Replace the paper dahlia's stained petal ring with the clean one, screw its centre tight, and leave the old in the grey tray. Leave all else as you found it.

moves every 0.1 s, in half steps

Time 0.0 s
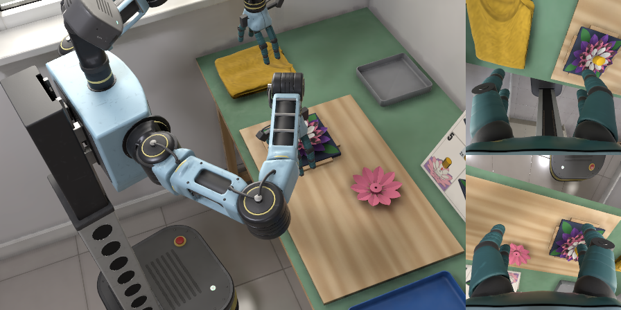C549 R507762479500600500445500584112t519434631i519566631m481566631r481434631e490719405 L491748568500600500554500416112t519566631i519434631m481434631r481566631e419705591

R498498501 L496498502
B500500497
B502501491
L497500499 B504503481
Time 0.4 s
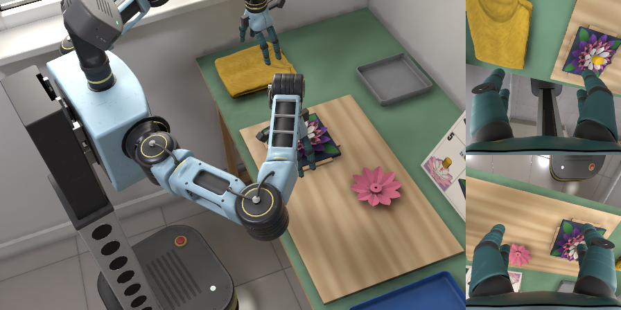C549 R507762477500600500447500585112t519434631i519566631m481566631r481434631e489719404 L493748567500600500553500415112t519566631i519434631m481434631r481566631e420705591

B505504471
R496500502 B507505462
B508506453
B510507445
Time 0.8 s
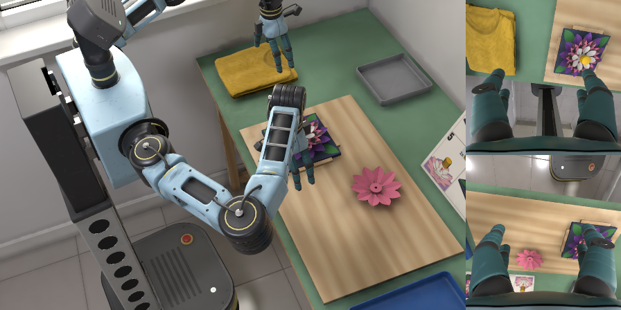C549 R507762466500600500458500591112t519434631i519566631m481566631r481434631e481719397 L503748558500600500542500409112t519566631i519434631m481434631r481566631e433705590

B511508438
B513509432
B514510426
R498498501 B514510422
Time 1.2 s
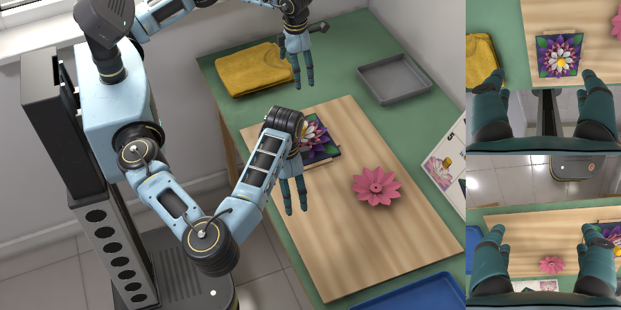C549 R503762449500600500477500597112t519434631i519566631m481566631r481434631e464719387 L518748539500600500523500403112t519566631i519434631m481434631r481566631e455705586

B515510419
B515510418
B515510417
B515510417
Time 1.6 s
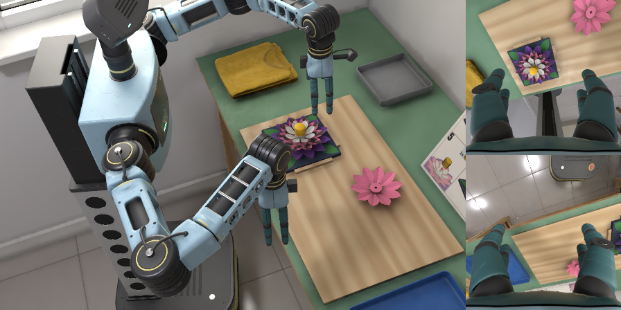C549 R494762429500600500501500600112t519434631i519566631m481566631r481434631e441719378 L530748512500600500498500400112t519566631i519434631m481434631r481566631e480705574

B515511419
B515510422
B514509426
B513509430
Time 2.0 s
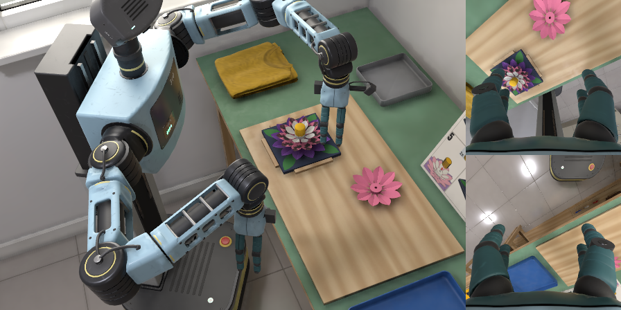C549 R481762413500600500524500597112t519434631i519566631m481566631r481434631e418719376 L536748486500600500476500403112t519566631i519434631m481434631r481566631e501705557

B511509436
B510507444
B509506452
B507505460
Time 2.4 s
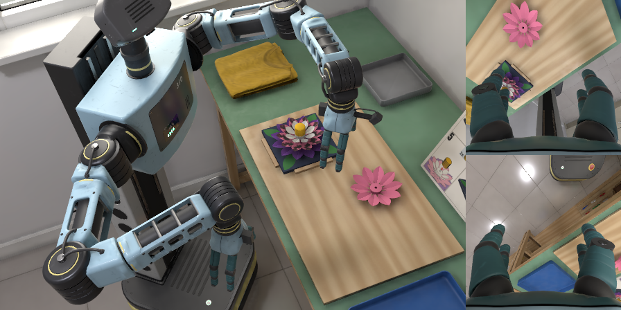C549 R470762404500600500539500592112t519434631i519566631m481566631r481434631e401719377 L536748468500600500461500408112t519566631i519434631m481434631r481566631e513705542

B505504469
B504503479
B502502489
hold
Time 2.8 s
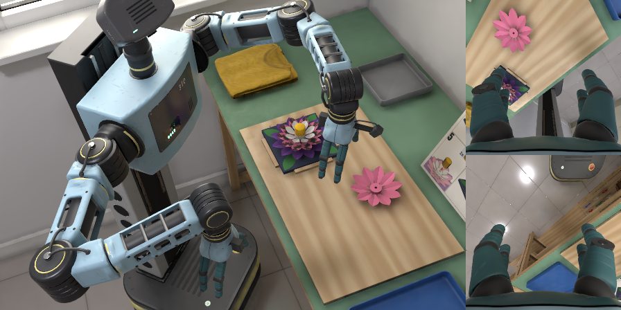C549 R466762401500600500544500590112t519434631i519566631m481566631r481434631e394719379 L535748461500600500456500410112t519566631i519434631m481434631r481566631e518705535

hold
hold
hold
L495508522500518500500t500494500i500506500m500506500r500494500
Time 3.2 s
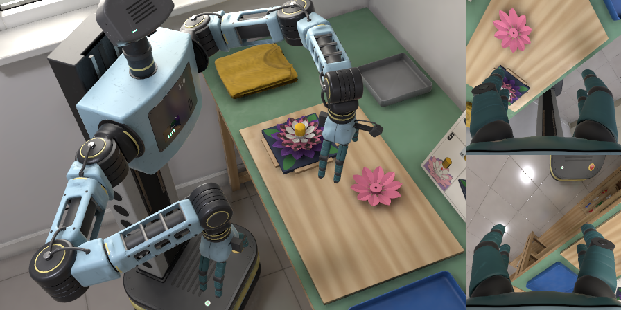C549 R466762401500600500544500590112t519434631i519566631m481566631r481434631e394719379 L535748461500600500456500410112t519566631i519434631m481434631r481566631e518705535

L487516548500540500500t500488500i500512500m500512500r500488500
L477532583500572500500t500488500i500512500m500512500r500488500
L469542614500598500500t500489500i500511500m500511500r500489500
L464552636500616500500t500489500i500511500m500511500r500489500
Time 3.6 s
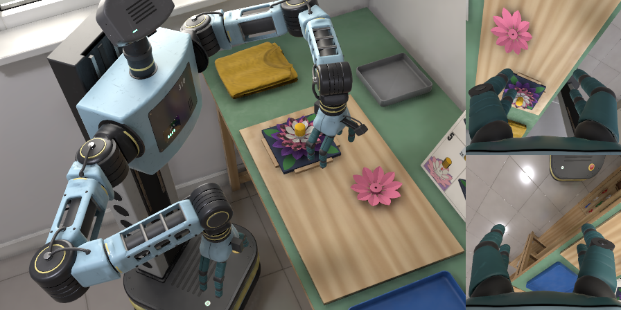C549 R466762402500600500544500590112t519434631i519566631m481566631r481434631e394719379 L531753475501600500423501436087t519551631i519448631m481448631r481552631e520708547

L460556646501626502500t500489500i500511500m500511500r500489500
L459558649501630502500t500489500i500511500m500511500r500489500
L459558649503632501500t500489500i500511500m500511500r500489500
L457558650503632501500t500489500i500511500m500511500r500489500e456534642
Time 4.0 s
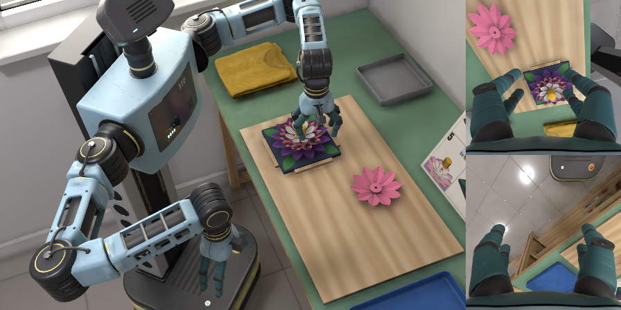C549 R466762402500600500544500590112t519434631i519566631m481566631r481434631e394719379 L525763499501600499400501505061t519537631i519460631m481460631r481540631e519715572

L458558647503632503500t500488500i500511500m500511500r500489500
L457558641503628503500t500488500i500512500m500512500r500488500
L463558630503618501500t500488500i500512500m500512500r500488500
L471556595503586501500t500494500i500512500m500512500r500488500
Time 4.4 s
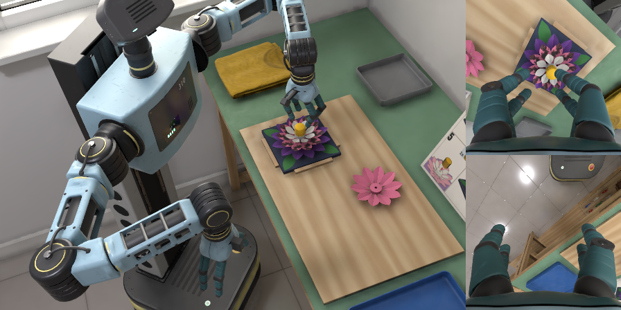C549 R466762402500600500544500590112t519434631i519566631m481566631r481434631e394719379 L518773521501600499428502569033t519523631i519474632m481474632r481526632e508720595

L481552559503552501500t500496499i500506499m500506499r500494499
L490536527t500496499i500504499m500504499r500496499
Lt500491497i500511496m500511496r500489496
Lt500498500i500505499m500505499r500495499
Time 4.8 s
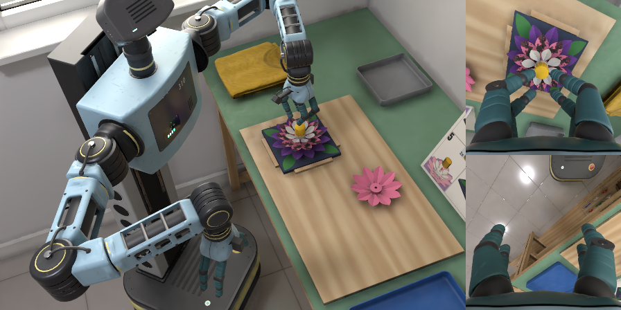C549 R466762402500600500544500590112t519434631i519566631m481566631r481434631e394719379 L517778526500600500439500580017t519516630i519483630m481483630r481517630e502723602

Lt500502501i500500501m500500501r500500501
Li500496502m500496502r500504502
L498500501
hold
Lt500501500
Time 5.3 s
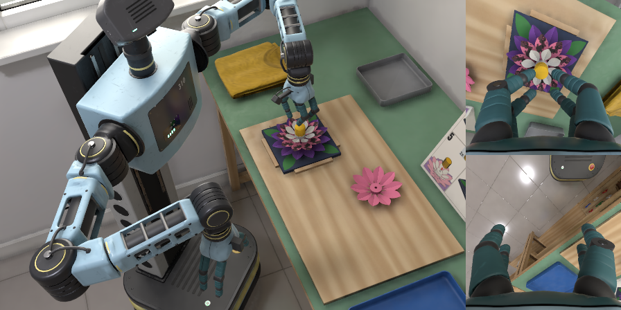C549 R466762402500600500544500590112t519434631i519566631m481566631r481434631e394719379 L517779526500600500439500579023t519520631i519480631m481480631r481520631e502723602

hold
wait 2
L499512498500524500500
L500526496500546500500
L502536495500552500500
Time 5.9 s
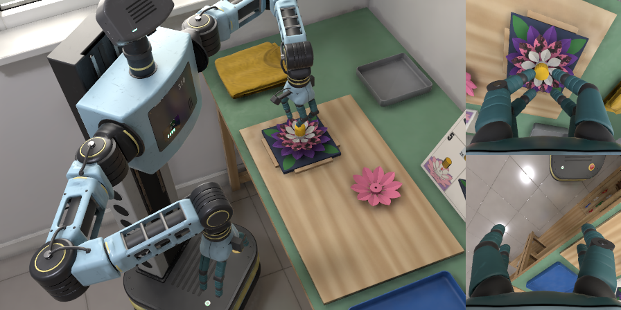C549 R466762402500600500544500590112t519434631i519566631m481566631r481434631e394719379 L517780526500600500448500585024t519520631i519480631m481480631r481520631e503723601

L500540496500542500500
L499538498500526500500
L497536499
L498534501
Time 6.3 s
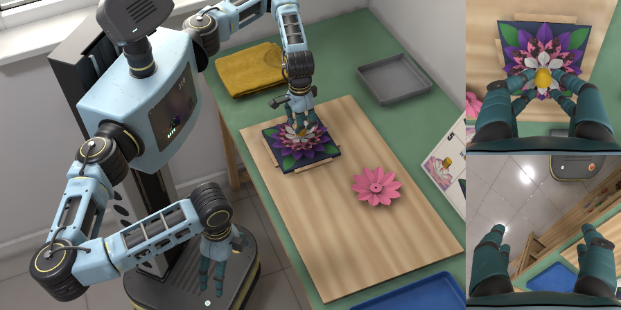C549 R466762402500600500544500590112t519434631i519566631m481566631r481434631e394719379 L517787525500600500465500594024t519520631i519480631m481480631r481520631e504725600

L498530501
L498520501
hold
hold
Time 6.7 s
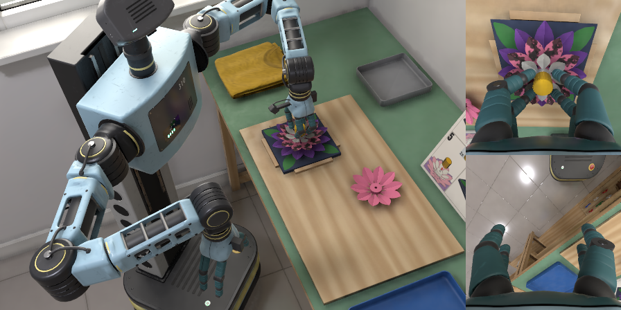C549 R466762402500600500544500590112t519434631i519566631m481566631r481434631e394719379 L517791525500600500466500594024t519520631i519480631m481480631r481520631e504726600

hold
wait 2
Lt500495500i500505500m500505500r500495500
hold
Lt500495500i500505500m500505500r500495500
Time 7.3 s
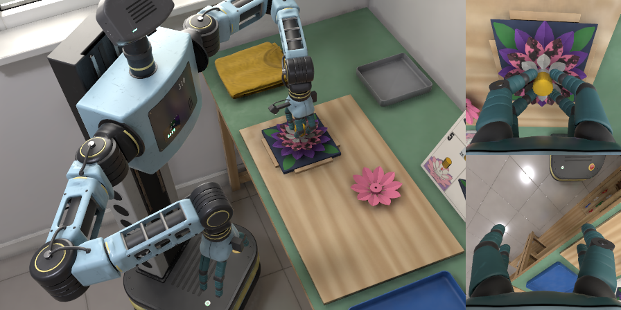C549 R466762402500600500544500590112t519434631i519566631m481566631r481434631e394719379 L517791525500600500466500594016t519516631i519484631m481484631r481516631e504726600

Lt500495500i500505500m500505500r500495500
Lt500495500i500505500m500505500r500495500
Lt500495500i500505500m500505500r500495500
Lt500495500i500501500m500505500r500495500
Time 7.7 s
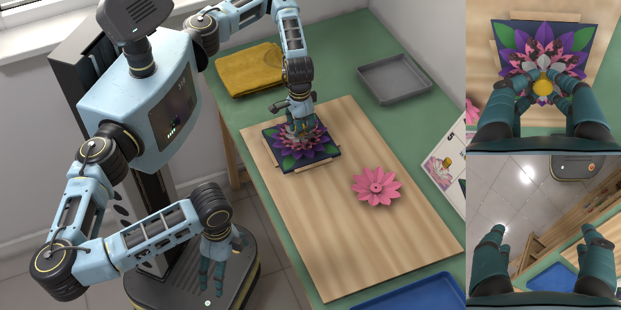C549 R466762402500600500544500590112t519434631i519566631m481566631r481434631e394719379 L517791525500600500466500594007t519511631i519488632m481489632r481511631e504726600

Lt500500499m500506500r500494500
Lt500501499m500506499
Lt500497499i500505498m500505498r500496498
Lt500492498i500511496m500510495r500491495
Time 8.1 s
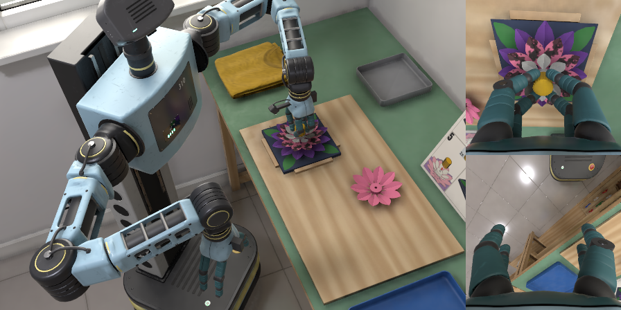C549 R466762402500600500544500590112t519434631i519566631m481566631r481434631e394719379 L517791525500600500466500594007t519511631i519488631m481491632r481509632e504726600

Lt500489496i500516493m500514492r500486492
L498500501500474500500m500514493r500487493
L498498501500426500500t499491496
L498498501500382500500i500514494m500513494r500488494e502496499
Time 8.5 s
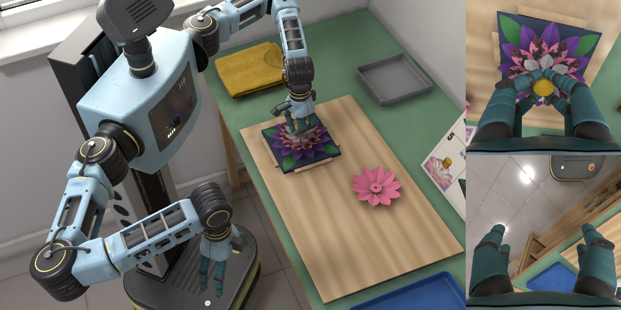C549 R466762402500600500544500590112t519434631i519566631m481566631r481434631e394719379 L517791525500600500445500584000t519507630i519492630m481493631r481506630e504726600

L498498501499358498500m500514493r500488494
L498498501499350498500t499491496i500515493m500515492r500486493
L498498501500346500500t499490495i500516491m500517491r500484491
L498498501500346500500i500517491r500483491
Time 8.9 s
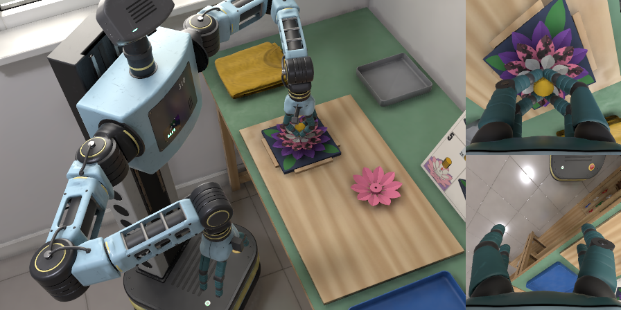C549 R466762402500600500544500590112t519434631i519566631m481566631r481434631e394719379 L517791525500600500401500513000t520506630i519492630m481493630r481506630e504726600

L498498501500346500500t499490495m500517491
L498498501500346500500e502496499
L498498501500346500500
L498498501500346500500
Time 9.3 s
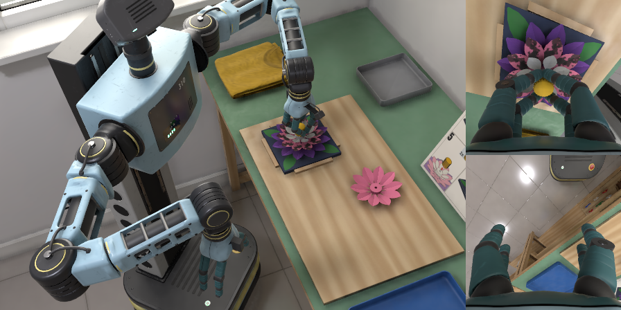C549 R466762402500600500544500590112t519434631i519566631m481566631r481434631e394719379 L517791525500600500427500432000t520506629i519492630m481494630r481506630e504726600

L498498501499346498500
L498498501499346498500
L500498500500346500500
L501498502500346500500
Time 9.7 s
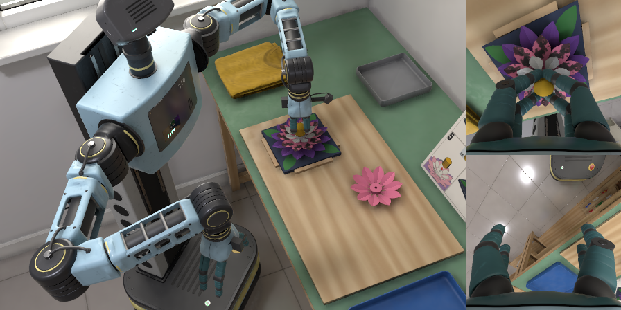C549 R466762402500600500544500590112t519434631i519566631m481566631r481434631e394719379 L517791525500600500507500400000t520506629i519492630m481494630r481506630e504727600

L501498502500346500500e502496499
L501498502500346500500
L500498500500346500500
L500498500500346500500
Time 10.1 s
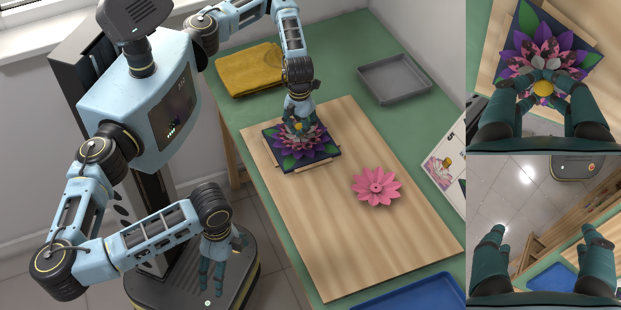C549 R466762402500600500544500590112t519434631i519566631m481566631r481434631e394719379 L517791525500600500582500442000t520505629i519492630m481494630r481506630e504726600

L498498501500346500500
L501498502500346500500
L499498503500346500500
L499498503500346500500e501500497
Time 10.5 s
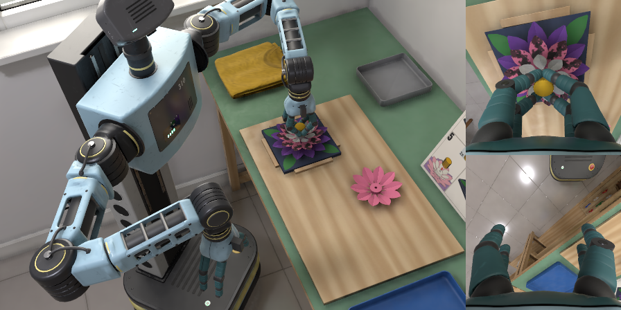C549 R466762402500600500544500590112t519434631i519566631m481566631r481434631e394719379 L517791525500600500596500527000t520505629i519492630m481494630r481506630e504727600

L499498503500346500500
L499498503500346500500
L499498503500346500500
L499498503500372500500
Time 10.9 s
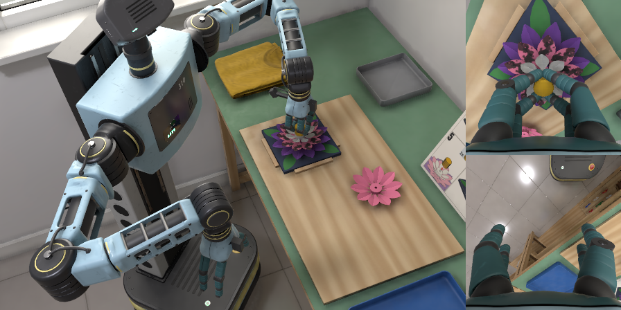C549 R466762402500600500544500590112t519434631i519566631m481566631r481434631e394719379 L517791525500600500541500591000t520505629i519492630m481494630r481506630e504727600

L499498503500418500500
hold
hold
hold
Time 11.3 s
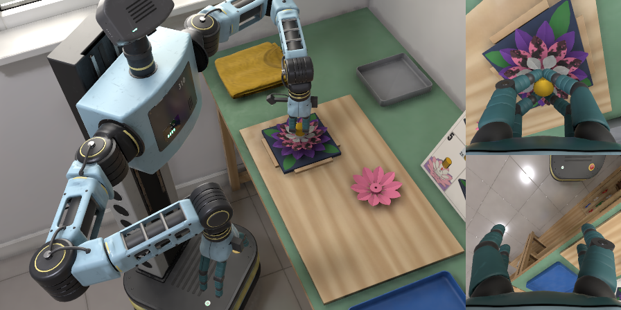C549 R466762402500600500544500590112t519434631i519566631m481566631r481434631e394719379 L517791525500600500516500599000t520505629i519492630m481494630r481506630e504728600

hold
L498498501500504500500t499491496r500484492
L498498501500506500500t499496498i500510495m500510495r500490495
L498498501500512500500t499505501i500499499m500498499r500502499
L499498503500522500500t499512502i500491501m500489501r500511501e502494499
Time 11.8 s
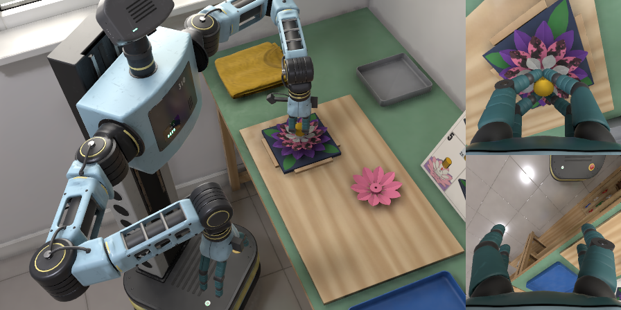C549 R466762402500600500544500590112t519434631i519566631m481566631r481434631e394719379 L517791525500600500521500598000t520507629i519491630m481492630r481508630e504728600

L499498503500560500500t499513502i500490501m500488501r500512501
L499498503500602500500t499512501i500490501m500488501r500512501
L498498501500634500500t499504500m500494500r500506500
L498498501500648500500i500498500m500499500r500501500
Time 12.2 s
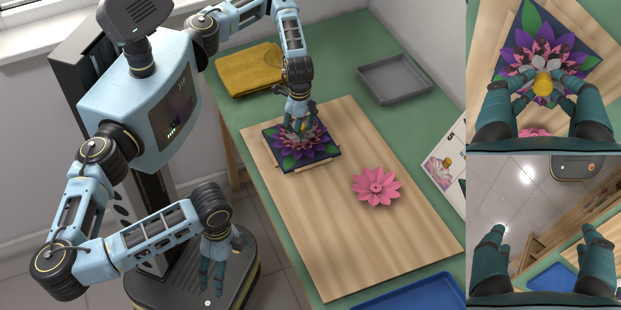C549 R466762402500600500544500590112t519434631i519566631m481566631r481434631e394719379 L517791525500600500570500571023t519520631i519481631m481481631r481519631e504727600

L498498501500652500500t500498500i500501500
L498500501500652500500e503496497
L498500501500652500500
L498500501500652500500
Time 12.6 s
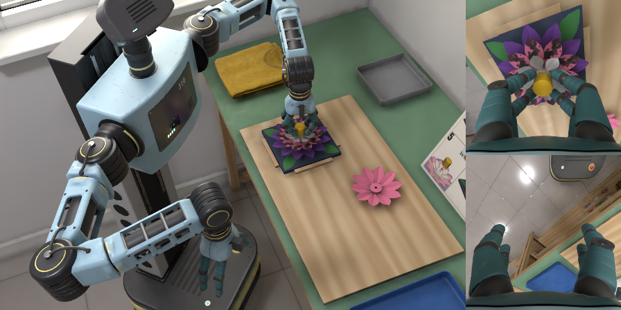C549 R466762402500600500544500590112t519434631i519566631m481566631r481434631e394719379 L517791525500600500600500492020t519518631i519482631m481482631r481518631e504727600

L498500501500652500500
L498500501499652498500
L498498501499652498500e502492499
L498498501499652498500
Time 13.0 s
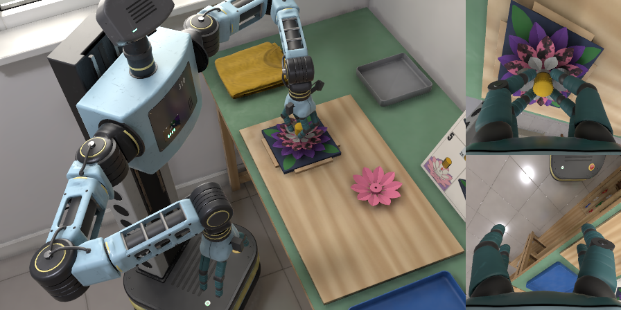C549 R466762402500600500544500590112t519434631i519566631m481566631r481434631e394719379 L517791525500600500557500418020t519518631i519482631m481482631r481518631e504727600

L498498501500652500500
L498500501500652500500
L498500501500654500500
L498500501500654500500
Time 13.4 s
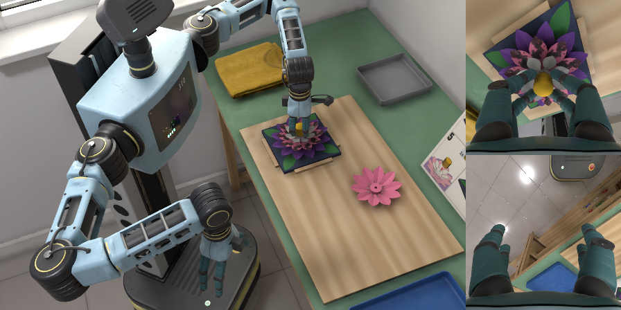C549 R466762402500600500544500590112t519434631i519566631m481566631r481434631e394719379 L517791525500600500473500404020t519518631i519482631m481482631r481518631e504726600

L498498501500652500500
L498498501500652500500
L498500501500652500500
L498500501500652500500e502496499
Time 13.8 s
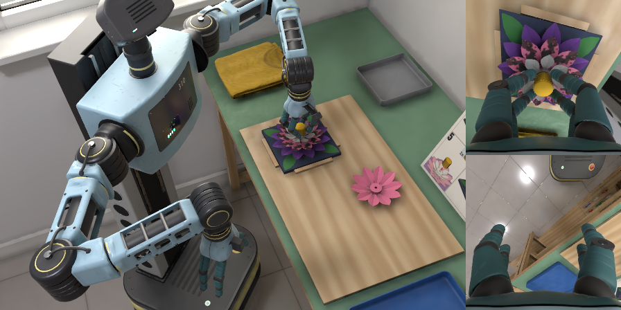C549 R466762402500600500544500590112t519434631i519566631m481566631r481434631e394719379 L517791525500600500409500459020t519518631i519482631m481482631r481518631e504726600

L498500501500652500500
L498498501498652501500
L498498501498654501500
L499498503500654500500
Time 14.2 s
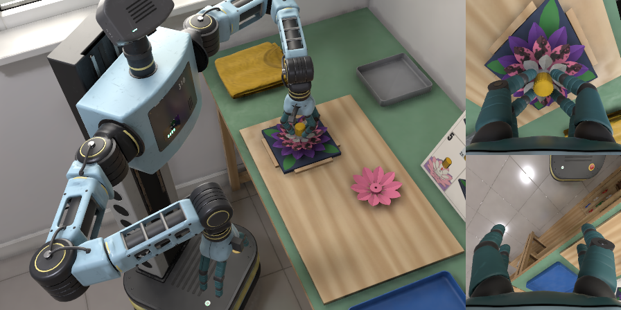C549 R466762402500600500544500590112t519434631i519566631m481566631r481434631e394719379 L517791525500600500410500545020t519518631i519482631m481482631r481518631e504726600

L499500503500652500500e502496499
L498500501500644500500
L500500500500604500500
hold
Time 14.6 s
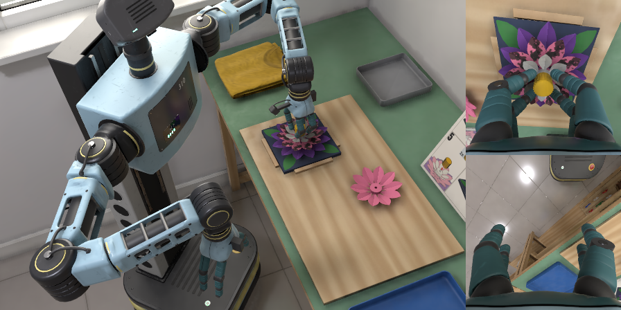C549 R466762402500600500544500590112t519434631i519566631m481566631r481434631e394719379 L517791525500600500464500593020t519518631i519482631m481482631r481518631e504726600

hold
L498498501
hold
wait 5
L496498502t500495500i500505500m500505500r500496500
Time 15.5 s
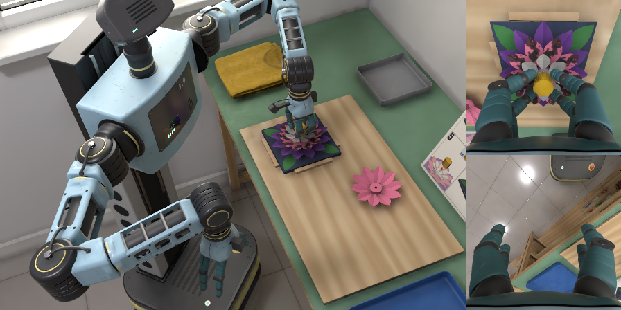C549 R466762402500600500544500590112t519434631i519566631m481566631r481434631e394719379 L517791525500600500468500595020t519518631i519482631m481482631r481518631e504726600

hold
Lt500495500i500505500m500505500r500496500
Lt500495500i500505500m500505500r500496500
Lt500495500i500505500m500505500r500496500
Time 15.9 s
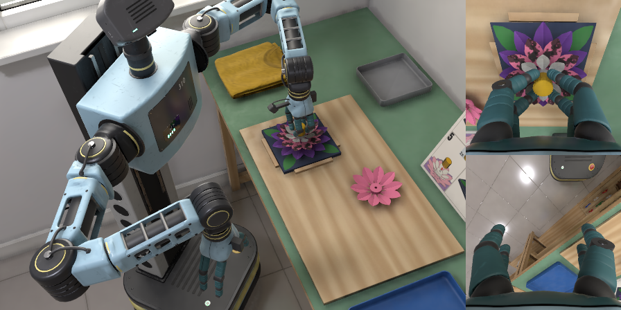C549 R466762402500600500544500590112t519434631i519566631m481566631r481434631e394719379 L517791525500600500468500595008t519512631i519487631m481486631r481514631e504726600

Lt500495500i500505500m500500499r500496500
Lt500495500i500505500m500499500r500498500
Lt500495500i500506500r500501500
Lt500498499i500504498m500504499r500497499
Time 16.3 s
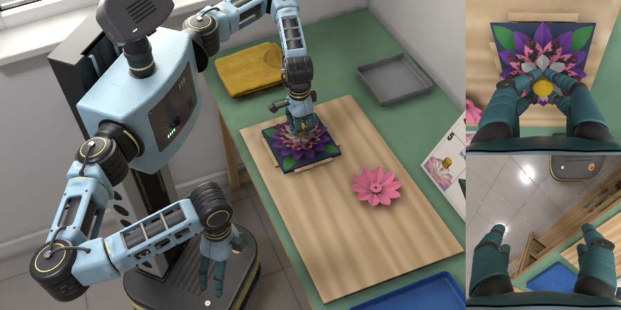C549 R466762402500600500544500590112t519434631i519566631m481566631r481434631e394719379 L517791525500600500468500595000t519507632i519491632m481486631r481513631e504726600

Lt500494497i500511495m500512496r500489496
Lt500492495i500514493m500515494r500485494
Li500513493
L499498503500474500500t499492496i500514493m500513494r500487494
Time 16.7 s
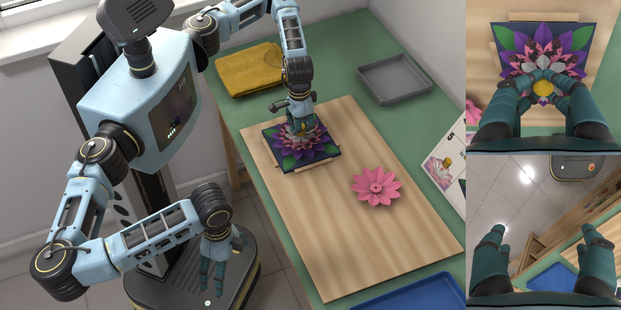C549 R466762402500600500544500590112t519434631i519566631m481566631r481434631e394719379 L517791525500600500468500595000t519505630i519493631m481490630r481509630e504726600

L499498503500428500500
L499498503500384500500
L498498501500358500500t499492496i500514493m500513494r500487494
L498498501500348500500t499491496i500516492m500515493r500485493e502498499
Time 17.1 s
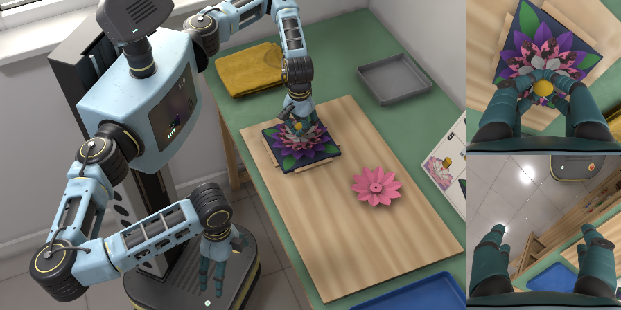C549 R466762402500600500544500590112t519434631i519566631m481566631r481434631e394719379 L517791525500600500418500557000t519505630i519493631m481491630r481508630e504726600

L499498503500344500500t499490495i500518491m500516492r500484492
L499498503500344500500t499489495i500519490m500517492r500483492
L499498503500344500500
L499498503500346500500
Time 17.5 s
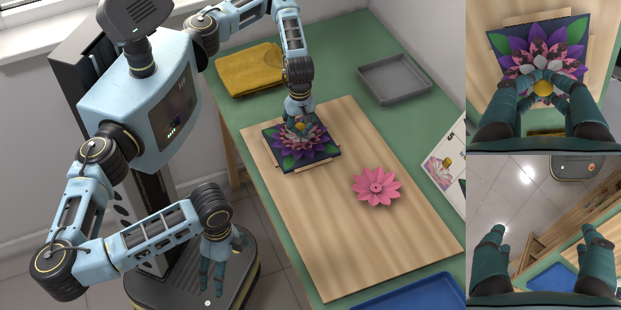C549 R466762402500600500544500590112t519434631i519566631m481566631r481434631e394719379 L517791525500600500404500471000t519505630i519493631m481492630r481508630e504726600

L496498502499346498500e500500500
L496498502500346500500
L496498502500346500500
L498498501500346500500
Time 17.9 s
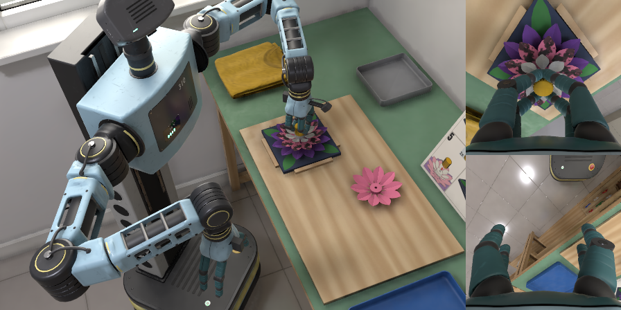C549 R466762402500600500544500590112t519434631i519566631m481566631r481434631e394719379 L517791525500600500462500408000t519505630i519493631m481492630r481508630e504726600

L498498501500344500500
L498498501500344500500e503496497
L498498501500344500500
L498498501500346500500
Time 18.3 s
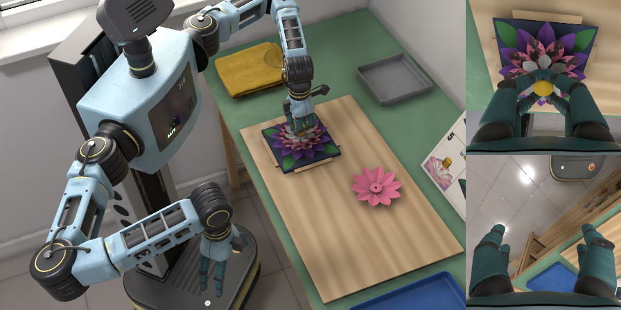C549 R466762402500600500544500590112t519434631i519566631m481566631r481434631e394719379 L517791525500600499548500412000t519505630i519493631m481492630r481508630e504726600

L498498501500346500500
L498498501500346500500
L498498501500346500500
L498498501500346500500
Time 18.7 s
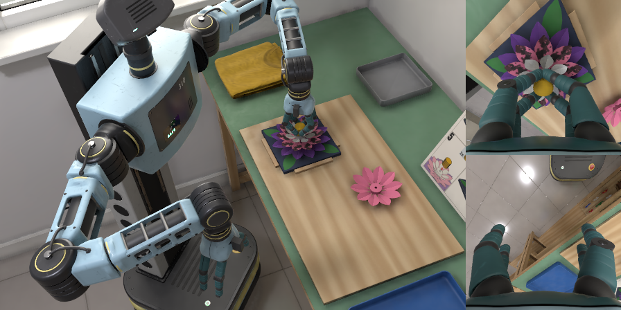C549 R466762402500600500544500590112t519434631i519566631m481566631r481434631e394719379 L517791525501600500598499482000t519505630i519493631m481492630r481508630e503727600

L498498501501344502500e504496498
L498498501501344502500
L498498501500344500500
L498498501500346500500
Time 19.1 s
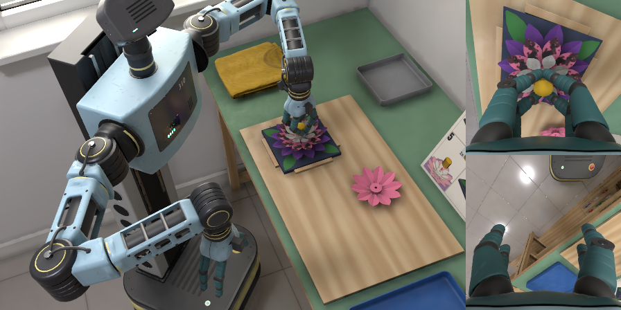C549 R466762402500600500544500590112t519434631i519566631m481566631r481434631e394719379 L517791525500600500576500565000t519505630i519493631m481492630r481508630e504727600

L498498501500346500500
L498498501500372500500
L498498501500420500500
hold
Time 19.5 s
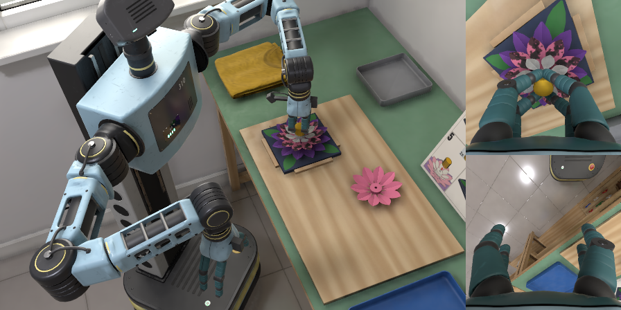C549 R466762402500600500544500590112t519434631i519566631m481566631r481434631e394719379 L517790525500600500520500598000t519505630i519493631m481492630r481508630e504727600

L499498503498488501500
Lt499493497i500513494m500511495r500489495
hold
Lm500511495
L498500501500504500500t499498498i500508496m500506497r500494497
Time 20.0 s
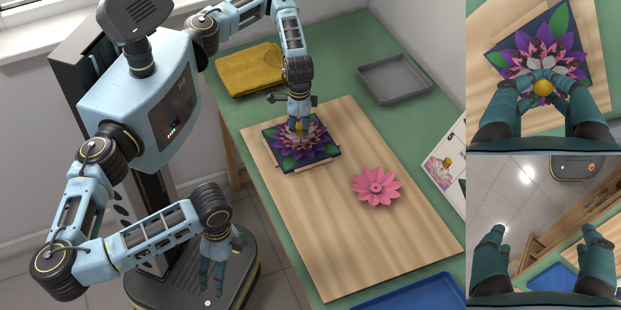C549 R466762402500600500544500590112t519434631i519566631m481566631r481434631e394719379 L517790525500600500517500599000t519505630i519493631m481491630r481508630e503727600

L498500501500506500500t499506500i500497499m500498499r500503499
L498500501500512500500t499512501i500490500m500492501r500509501
L499498503500522500500t499513501i500489500m500490501r500510501
L498498501500560500500t500511501i500489500m500491501r500509501
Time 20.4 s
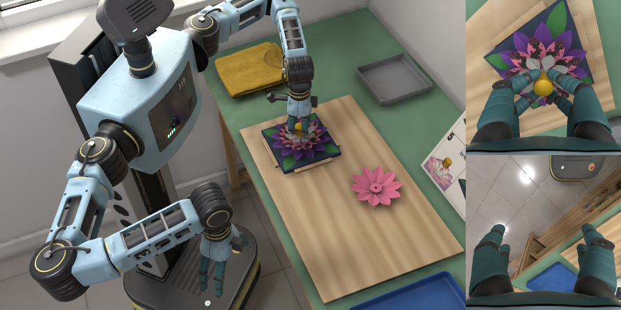C549 R466762402500600500544500590112t519434631i519566631m481566631r481434631e394719379 L517790525500600500523500597013t518515631i519486631m481486631r481515631e503727600

L498498501500602500500t500504500i500494500
L498500501499634498500t500500501i500499500m500499500r500501500e503492497
L498500501499646498500t500498500
L498500501499650498500
